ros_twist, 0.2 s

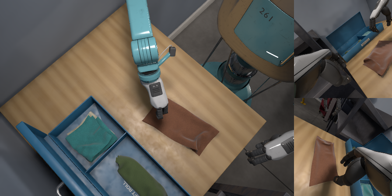R 487 -117 971, -3 -2 -100, 50 87 -3, 46, tips 15 16 124, 21 77 126, 4 78 126. L 399 206 1002, 21 -18 -96, -95 17 -25, 31, tips 15 -24 124, 21 -70 125, 4 -70 125. Base. Camera 682 9 1773, -22 -20 -96, -69 72 1

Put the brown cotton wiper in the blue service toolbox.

right_twist: {linear: {x: -0.013, y: 0.090, z: -0.040}, angular: {x: 0.02, y: -0.02, z: 0.58}}
right_gripper: {position: 0.047}
right_thumb: {thumb_x: 0.000, thumb_y: 0.000, thumb_z: 0.000}
right_index: {index_x: 0.000, index_y: 0.000, index_z: 0.000}
right_middle: {middle_x: 0.000, middle_y: 0.000, middle_z: 0.000}
left_twist: {linear: {x: 0.000, y: 0.000, z: 0.000}, angular: {x: 0.00, y: 0.00, z: 0.00}}
left_gripper: {position: 0.031}
left_thumb: {thumb_x: 0.000, thumb_y: 0.000, thumb_z: 0.000}
left_index: {index_x: 0.000, index_y: 0.000, index_z: 0.000}
left_middle: {middle_x: 0.000, middle_y: 0.000, middle_z: 0.000}
cmd_vel: {linear: {x: 0.000, y: 0.000}, angular: {z: 0.00}}
